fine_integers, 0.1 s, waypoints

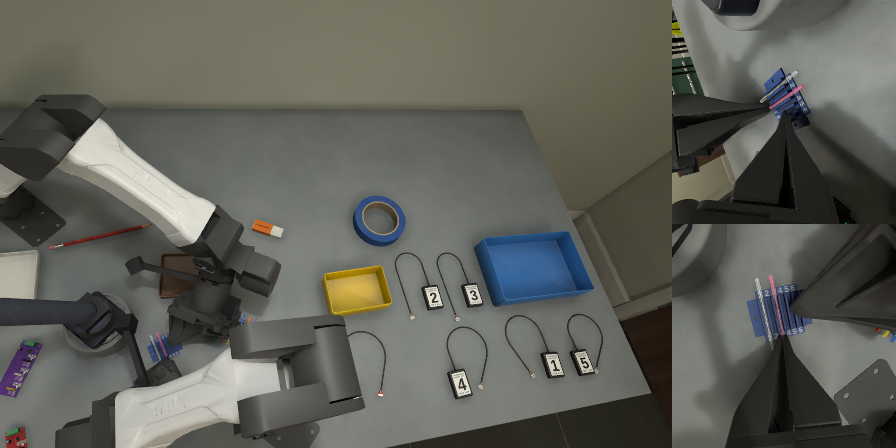R 20 -124 794, 38 19 -91, 87 -41 28, 1. L 52 -105 796, -68 -23 -70, 70 10 -71, 0. Camera -8 -309 1578, 48 13 -87, 56 -80 19
1962,-12356,79430,25081,16776,6630,146,5222,-10480,79572,-16259,-19921,9220,0

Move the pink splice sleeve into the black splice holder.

1854,-12396,79993,25084,16859,6549,0,5169,-10522,79594,-16269,-19975,9230,0
